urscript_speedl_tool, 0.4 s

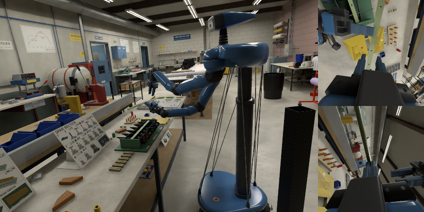R -156 411 1738, -71 -34 61, 23 -94 -26, 2. L -102 330 1780, -24 94 25, -71 -34 62, 32. Base. Camera 1434, -2 25 97, 100 9 0

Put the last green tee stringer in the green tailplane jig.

speedl(in_tool([0.000, 0.000, 0.000, 0.00, 0.00, 0.00]), a=5) # right
rq_move(255) # right
speedl(in_tool([0.005, 0.006, 0.074, 0.01, -0.01, -0.03]), a=5) # left
rq_move(169) # left
set_base([0.000, 0.000, 0.000])
